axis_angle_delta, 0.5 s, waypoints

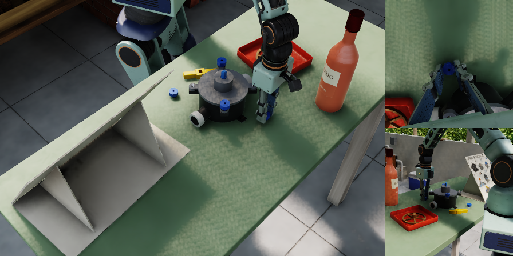R 467 -336 26, 1 -1 -100, -34 -94 1, 25. Camera 590 -1219 992, -23 60 -77, 93 36 0

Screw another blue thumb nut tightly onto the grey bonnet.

position: 0.0 0.0 4.2; rotation: -0.01 0.01 1.00 33.1; gripper: 1.9
